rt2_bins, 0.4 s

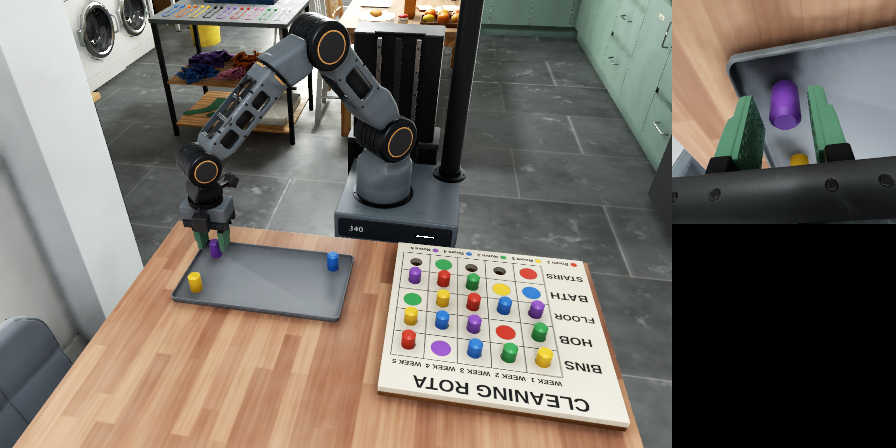R 401 -321 974, -1 0 -100, -4 100 0, 38. Base. Camera 1215 131 1665, -79 -18 -59, -21 98 -1

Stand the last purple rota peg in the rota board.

0 128 129 124 128 128 128 255 128 128 128
